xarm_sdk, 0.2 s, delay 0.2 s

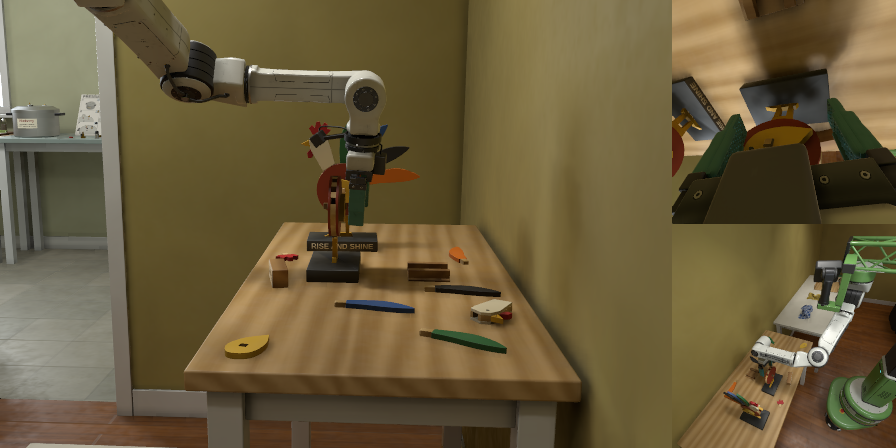R 726 338 933, -5 19 -98, -6 -98 -18, 94. Base. Camera 767 -1060 1175, -6 98 -19, 100 6 0
arm.set_servo_cartesian([726.4, 337.8, 933.2, -169.4, 3.5, -2.9])
arm.set_gripper_position(850)
base.move(0.0, 0.0, 0.0)

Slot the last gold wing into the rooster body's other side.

arm.set_servo_cartesian([732.6, 273.5, 931.8, -167.6, 4.0, -19.5])
arm.set_gripper_position(597)
base.move(0.2, 0.0, 0.0)
